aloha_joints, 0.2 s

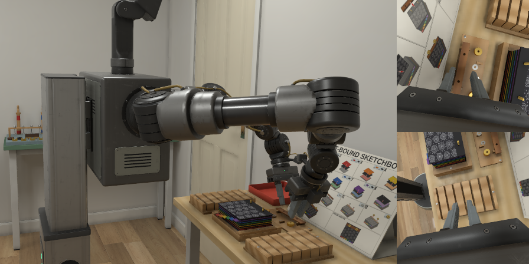R joints 105 51 -120 111 -48 15 63, 489 -257 128, 1 42 -91, 100 -1 0, 20. L joints 91 0 -122 53 -40 32 66, 652 -4 60, -1 -42 -91, -100 2 0, 36. Torso joints 737. Base. Camera -238 -1144 544, 41 89 -17, 91 -41 3
[1.582, 0.007, -2.131, 0.918, -0.693, 0.553, 1.155, 0.33, 1.833, 0.885, -2.089, 1.943, -0.833, 0.254, 1.094, 0.18, 0.737, 0.000, 0.000, 0.000]

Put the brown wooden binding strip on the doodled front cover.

[1.575, 0.005, -2.134, 0.909, -0.689, 0.554, 1.151, 0.33, 1.833, 0.886, -2.089, 1.942, -0.833, 0.254, 1.094, 0.18, 0.737, 0.000, 0.000, 0.000]
